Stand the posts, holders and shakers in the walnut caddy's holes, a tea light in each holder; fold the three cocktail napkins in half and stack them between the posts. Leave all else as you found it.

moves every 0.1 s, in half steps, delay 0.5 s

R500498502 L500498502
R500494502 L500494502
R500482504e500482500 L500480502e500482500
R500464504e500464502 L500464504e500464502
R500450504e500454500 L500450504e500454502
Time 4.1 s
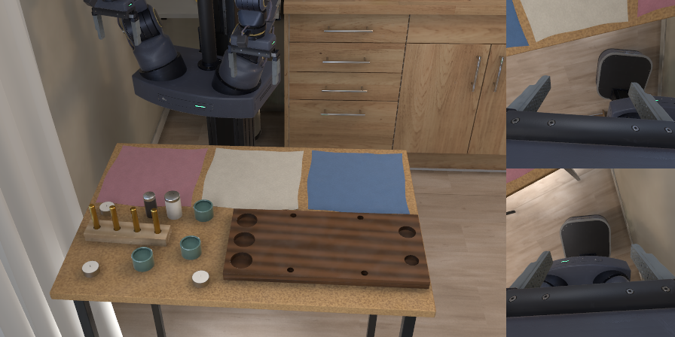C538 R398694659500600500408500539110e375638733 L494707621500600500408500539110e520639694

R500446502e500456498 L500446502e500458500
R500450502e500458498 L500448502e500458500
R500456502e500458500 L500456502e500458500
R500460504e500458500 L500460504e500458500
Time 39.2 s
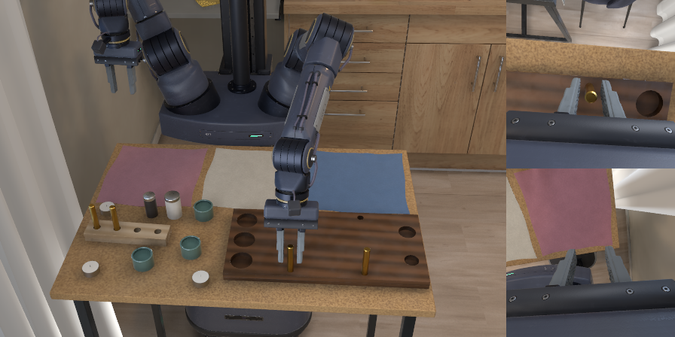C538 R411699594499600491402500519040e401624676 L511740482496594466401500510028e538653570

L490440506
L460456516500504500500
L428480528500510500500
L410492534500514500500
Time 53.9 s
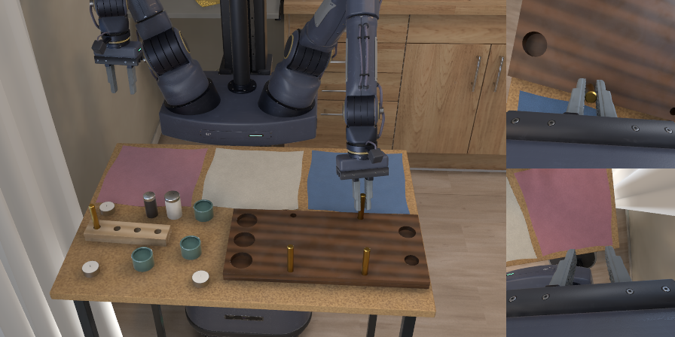C538 R411699594499600491402500519040e401624675 L556740522503594466401500489013e558630598

hold
hold
R498502494 L500492502
R496504484498500500500 L500482502
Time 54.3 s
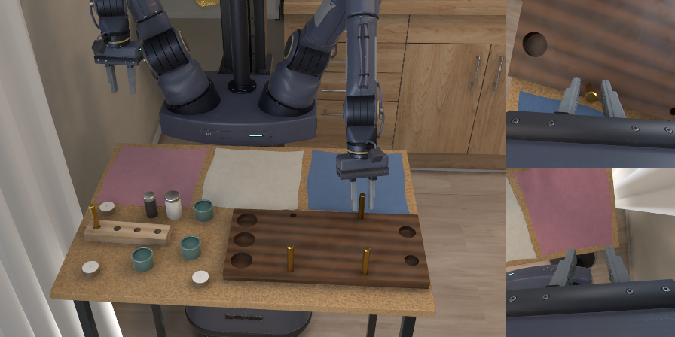C538 R411699594499600491402500519040e401624675 L556740522503594466401500489028e558630598

R494508470 L500468500
R492514458496502502497 L500456502
R490518442 L500444502
R488520430494502502500 L502438506502500500505
R484524416492504500496 L508436524504504500500
R482528408492504502497 L514440544506508500510
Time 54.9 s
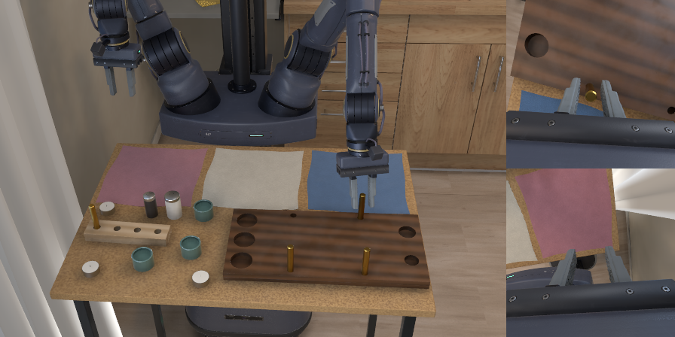C538 R410700589499600490402500519040e401622671 L556735522503594466401500489028e558629600

R482530406492504502500 L522450558508510500500
R482528406492504502500 L522464560508512500509
R482528404492504502500 L520472556508510500500
R482528404492502502497 L514480544508508500500
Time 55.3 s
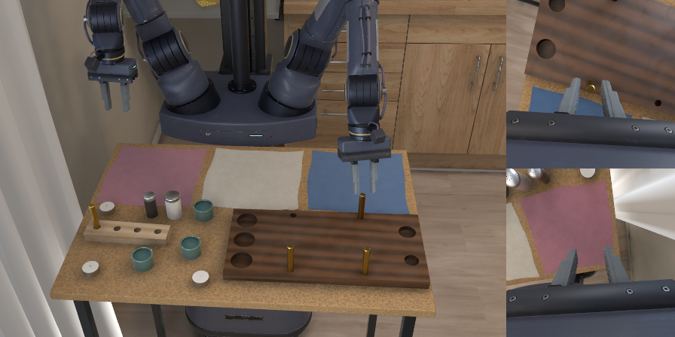C538 R408704576498599487402500521036e403619656 L557724524503594467400500490028e559625608

R482528404492502502500 L510486532506506500500
R482528404492502502500 L506490520
R484526408492504502500 L504494510
R484526412492504502497
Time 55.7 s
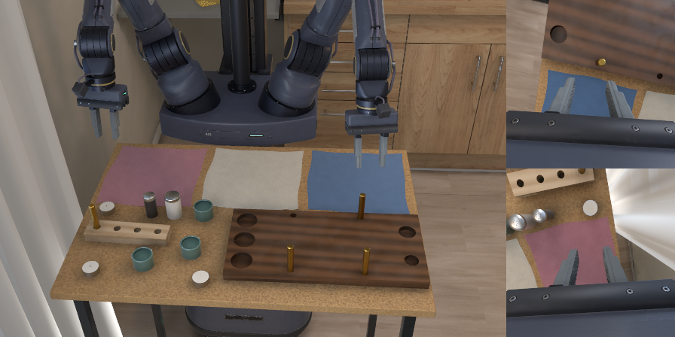C538 R404711555496598483403500524034e405620636 L561716535501596472400500498043e561622621

R488528428
R490532444494502500500
R494536468
R496538490
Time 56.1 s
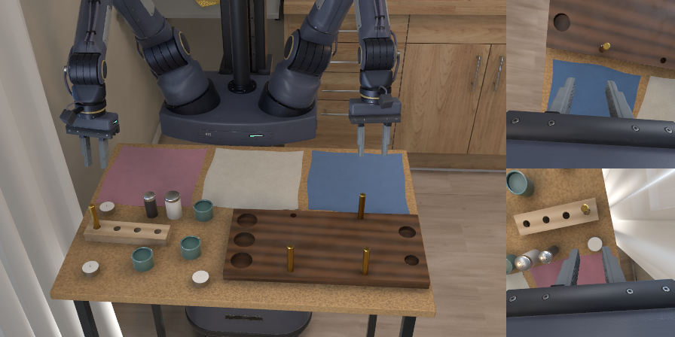C538 R399718532494597478403500526028e406625617 L563714540500597474400500501043e562621625

R498532500
R500522502
R500508502
R500502502
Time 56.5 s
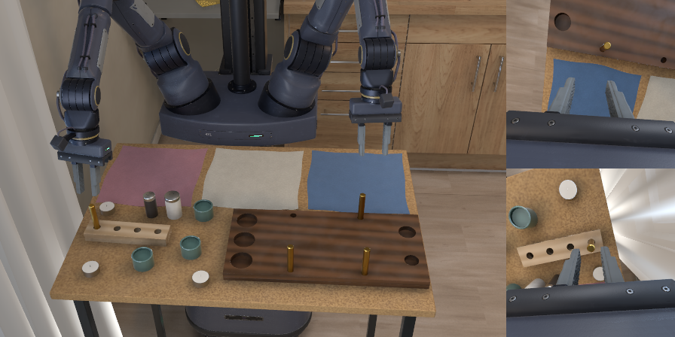C538 R397726521493597476404500527028e407632605 L563714540500597474400500501043e562621625

hold
hold
hold
hold
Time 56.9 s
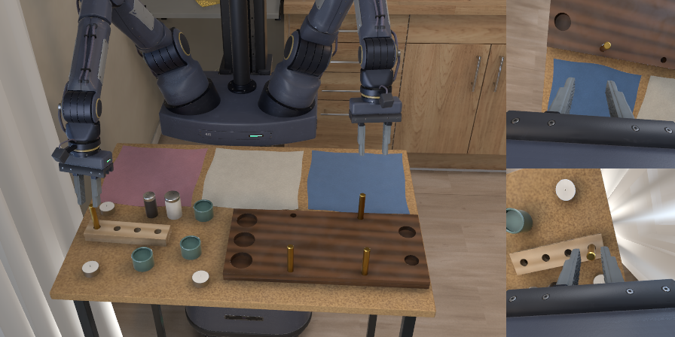C538 R397730521493597475404500527028e407633603 L563714540500597474400500501043e562621625

hold
R498498504
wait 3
R500504500
R500514500
R500524500
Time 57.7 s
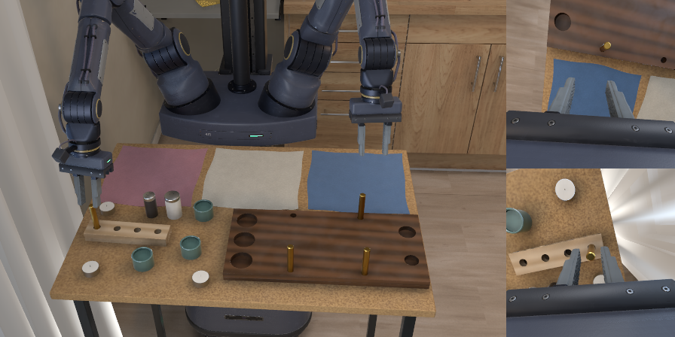C538 R397730521493597475404500527028e406633603 L563714540500597474400500501043e562621625

R500532502
R500536502
R500534500
R500526500
R500516502
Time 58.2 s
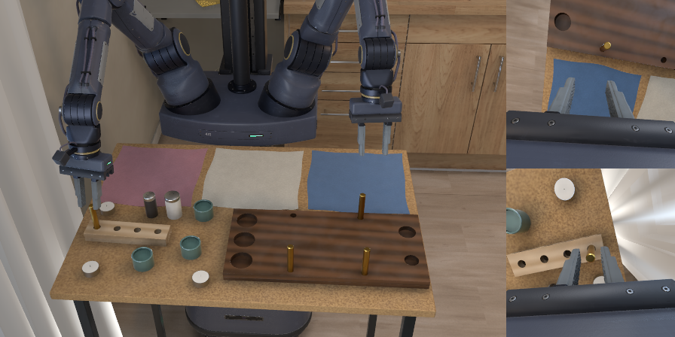C538 R397734521493597475404500527028e406634602 L563714540500597474400500501043e562621625

hold
hold
hold
R500500500500500500492
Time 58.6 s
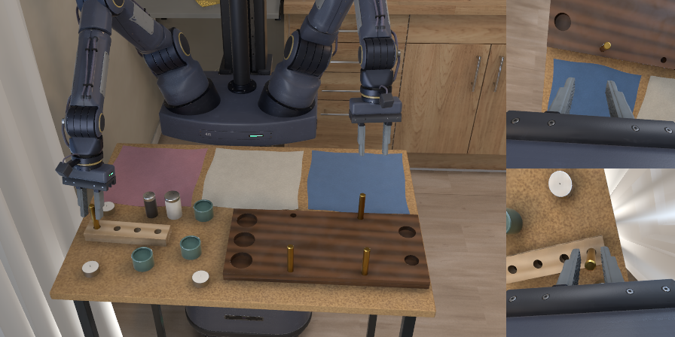C538 R397740521493597475404500527028e406637598 L563714540500597474400500501043e562621625

hold
R500498502
hold
R500498502498500500492
hold
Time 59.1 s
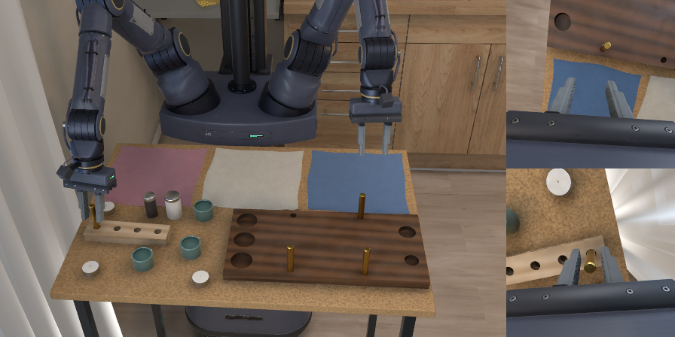C538 R397741521493597475404500527028e406638598 L563714540500597474400500501043e562621625

R500498502500500500494
hold
R500498502500498500495
hold
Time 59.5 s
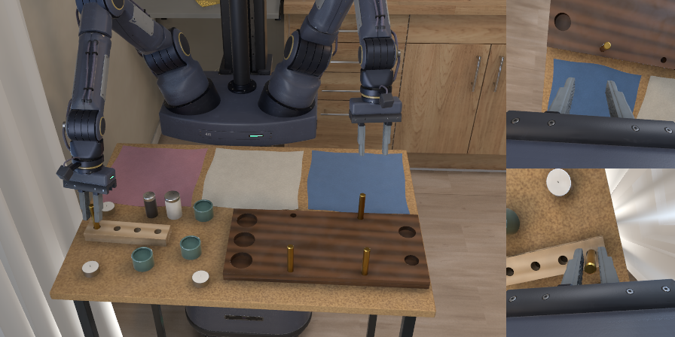C538 R397741521493597475404500527014e406637598 L563714540500597474400500501043e562621625

hold
hold
hold
hold
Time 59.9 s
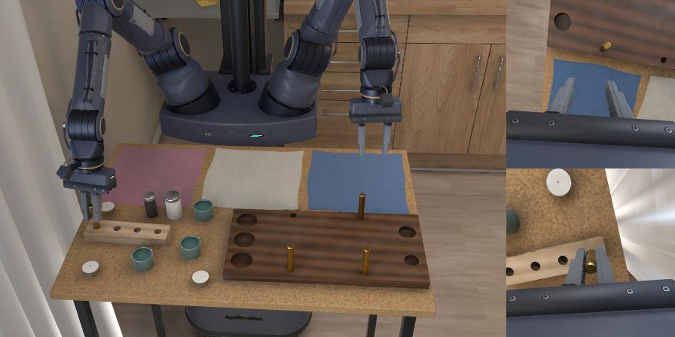C538 R397741521493597475404500527014e406638598 L563714540500597474400500501043e562621625

R500490502
R500480502
R500468502
R500458502
R500452502
R504448502
R518444502500498500500
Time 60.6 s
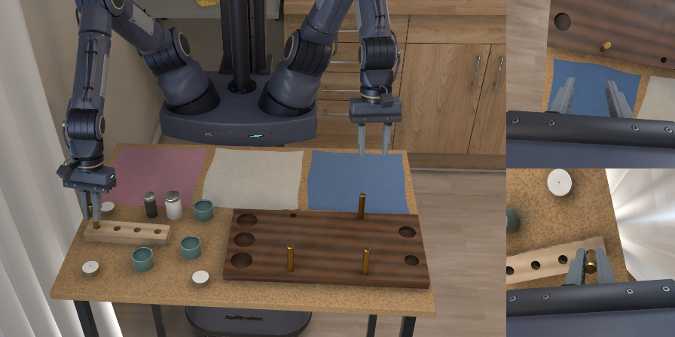C538 R397739521493597475404500527014e406637599 L563714540500597474400500501043e562621625

R538444504500494500500
R566462506500490502500
R590486506500486502500
R600498506500484500500
